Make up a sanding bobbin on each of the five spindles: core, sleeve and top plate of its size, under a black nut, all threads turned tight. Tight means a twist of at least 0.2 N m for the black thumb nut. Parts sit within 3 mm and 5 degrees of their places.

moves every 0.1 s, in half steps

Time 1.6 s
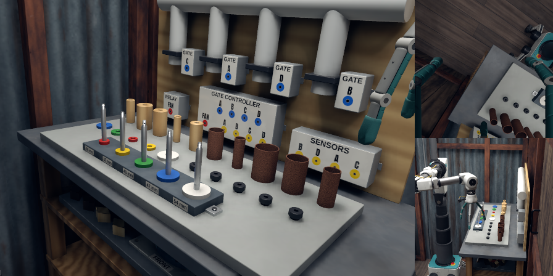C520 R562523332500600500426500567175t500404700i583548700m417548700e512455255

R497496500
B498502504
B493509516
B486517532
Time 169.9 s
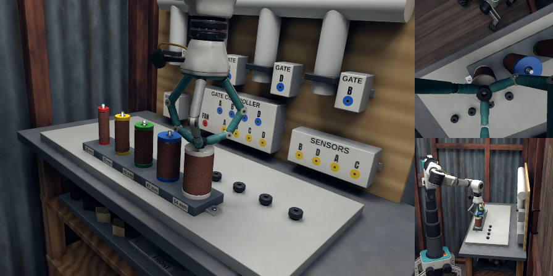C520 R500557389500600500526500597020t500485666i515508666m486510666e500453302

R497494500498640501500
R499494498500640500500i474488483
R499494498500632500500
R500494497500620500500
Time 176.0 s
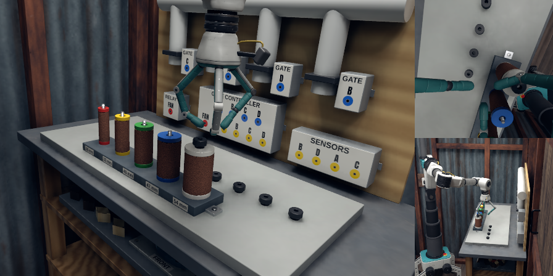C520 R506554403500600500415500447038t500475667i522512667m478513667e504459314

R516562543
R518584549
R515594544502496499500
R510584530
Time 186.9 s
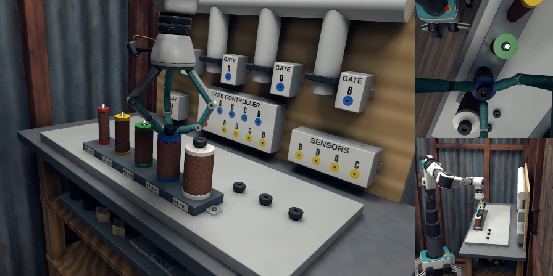C520 R485557403500600500567500575032t500477667i519511667m481511667e505461317

R496498498500350500500
R497498500500350500500
R497496500500350500500
R497496500499350498500
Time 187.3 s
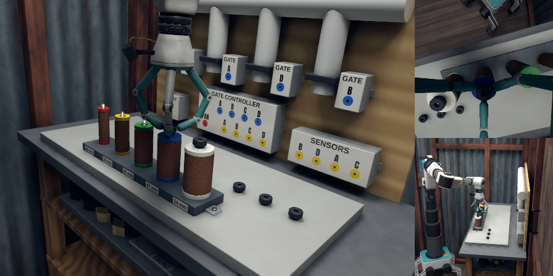C520 R485557403500600500487500599032t500477667i519511667m481511667e505461317

R496498498499350498500
R497498500502348499500
R497498500500350500500
R497496500500350500500
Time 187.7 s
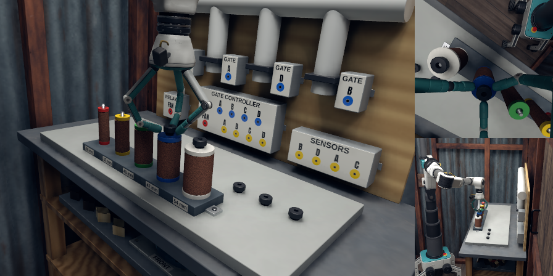C520 R485557403500600500416500554032t500477667i519511667m481511667e505461317

R496498498500350500500
R496498498500350500500
R496498498500350500500
R497496500502350499500
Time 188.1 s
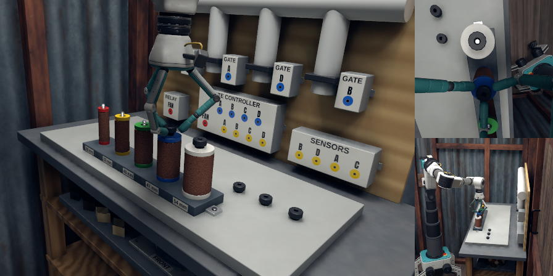C520 R485557403500600500404500472032t500477667i519511667m481511667e505461317

R497496500502350499500
R499498498502350499500
R498498497500350500500
R497498500500350500500
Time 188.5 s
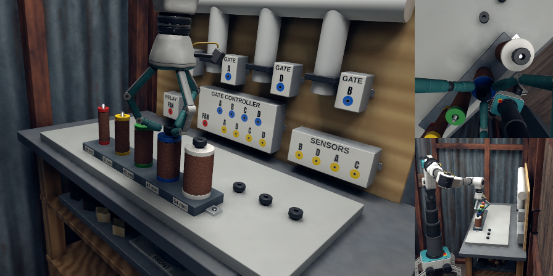C520 R485557403500600500459500409032t500477667i519511667m481511667e505460316

R497496500500358500500
R497498500500398500500
R496498498500444500500
hold
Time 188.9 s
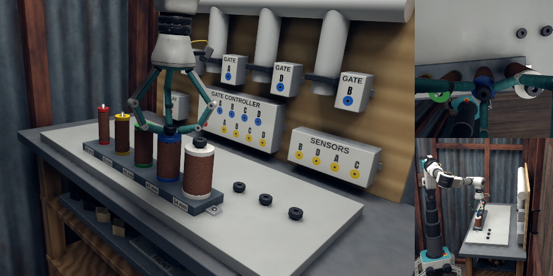C520 R485557403500600500522500402032t500477667i519511667m481511667e505460317

hold
hold
hold
Rt500505500i496498500m504498500
R499496498502502499500
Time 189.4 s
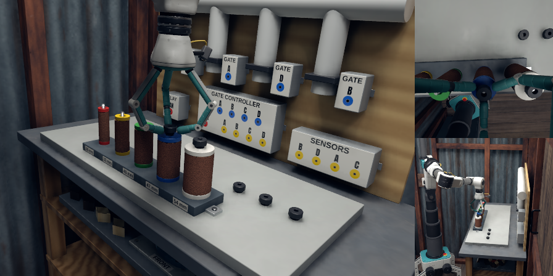C520 R485557403499600500524500403028t500480667i517510667m483510667e505460317

R499496498502504499500t500505500i496498501
R497498500500512500500t500505500i496498501m504498501
R497498500500528500500t500500499i496497500m500500501
R497498500500552500500t500502499i498498499m502499499
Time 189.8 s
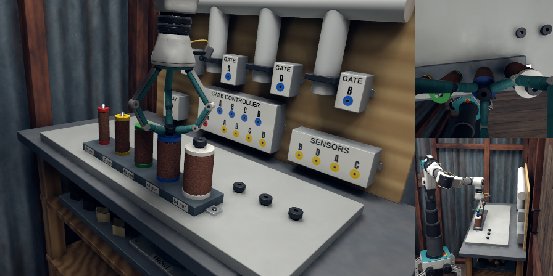C520 R485557403500600500515500401023t500482668i515508668m484510668e505460317

R497498500500588500500t500506496i493496495m507495495
R496498498500618500500t500509495i491496494m510493494
R497498500500638500500m509494495
R497496500500646500500i491496495m508494495
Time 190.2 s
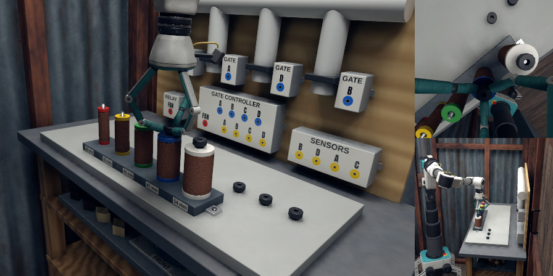C520 R485557403500600500451500413020t500484666i514508667m486509667e505460317

R497496500500648500500t500508496i490495494m509493494
R497496500500648500500t500509496i488495494m511492494
R497496500500650500500t500510495i487494493m512491493
R497496500500650500500
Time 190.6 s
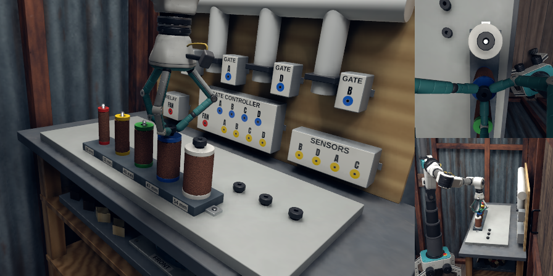C520 R485557403500600500402500479020t500484666i514508667m486509667e505460317

R497496500500650500500
R497496500500648500500
R497496500500648500500
R497496500500650500500
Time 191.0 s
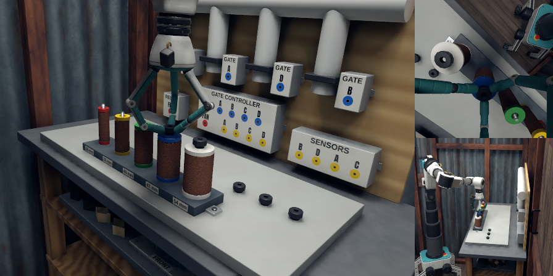C520 R485557403500600500420500560020t500484666i514508667m486509667e505460317

R497496500500650500500
R497496500498650501500
R498496501498648501500
R498496501500648500500
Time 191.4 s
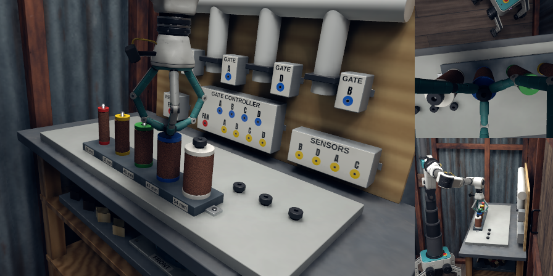C520 R485557403500600500482500598020t500484666i514508667m486509667e505461317

R497496500500650500500
R497496500500650500500
R499496498500650500500
R499496498500648500500
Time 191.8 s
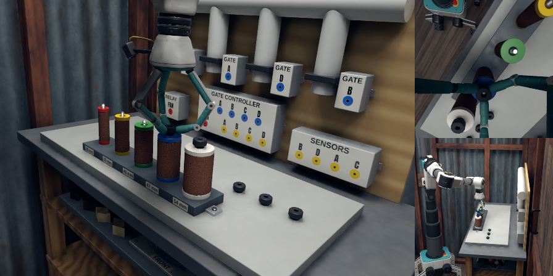C520 R485557403500600500562500578020t500484666i514508667m486509667e505461317

R499496498500648500500
R499496498500650500500t500509496i486495493m511491492
R499496498500650500500
R499496498500650500500
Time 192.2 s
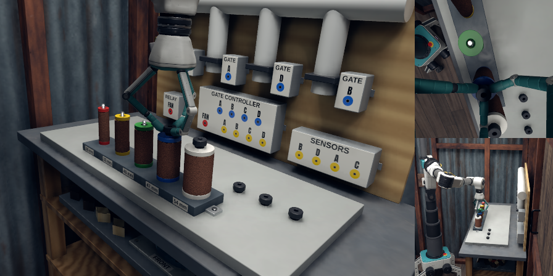C520 R485557403500600500600500494020t500484667i514508667m485508667e505460317

R498496497500648500500
R498496497500642500500
R496496498500602500500
R496496498502556499500
